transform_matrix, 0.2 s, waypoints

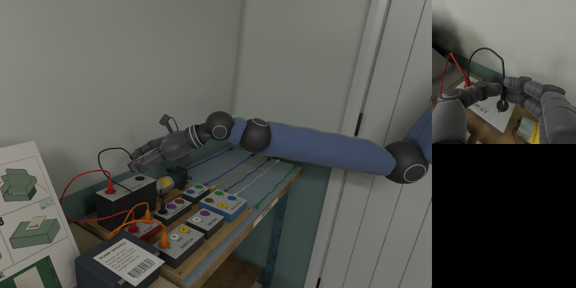R 1060 -147 971, 86 6 -50, 7 -100 0, 4, tips 0 -15 158, 15 9 160, -15 14 160. Base. Camera 742 553 1304, 13 -94 -33, -98 -16 8
matrix: 0.497 0.072 0.865 1.060 0.038 -0.997 0.062 -0.147 0.867 0.002 -0.498 0.971; gripper: 0.004; thumb: 0.000 -0.015 0.158; index: 0.015 0.009 0.160; middle: -0.015 0.014 0.160
base: 0.000 0.000 0.000

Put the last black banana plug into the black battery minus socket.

matrix: 0.506 0.065 0.860 1.064 0.035 -0.998 0.055 -0.147 0.862 0.002 -0.507 0.954; gripper: 0.000; thumb: 0.000 -0.009 0.155; index: 0.015 0.004 0.157; middle: -0.015 0.009 0.158
